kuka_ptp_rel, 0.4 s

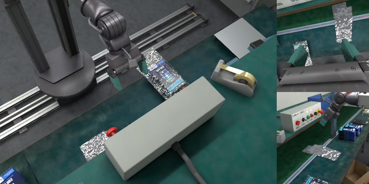R joints -2 112 97 -1 -58 2, 758 21 1151, 54 0 -84, 0 -100 0, 94. Torso joints 835. Camera 1120 -256 1909, -35 31 -88, 59 81 4

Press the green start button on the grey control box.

END
